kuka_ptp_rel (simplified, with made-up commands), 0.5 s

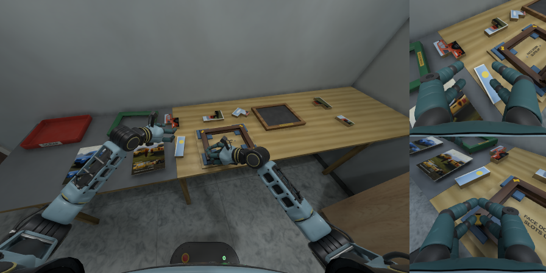R joints 9 24 -27 110 52 -53 61, 498 -26 72, 46 71 -53, 84 -55 0, 0, tips 19 -6 131, 19 7 131, -19 11 131, -19 -9 131. L joints 18 39 -24 113 38 -56 99, 578 173 132, 72 -36 -60, -45 -89 0, 47, tips 19 31 131, 19 -31 131, -19 -31 131, -19 31 132. Torso joints 693. Base. Head 0 48. Camera 132 0 592, 67 0 -74, 0 -100 0

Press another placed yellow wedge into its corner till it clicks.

R: PTP_REL {A1 0.55, A2 -0.96, A3 -0.70, A4 -1.84, A5 -0.32, A6 0.81, A7 -0.69}
L: GRIP(46.2)
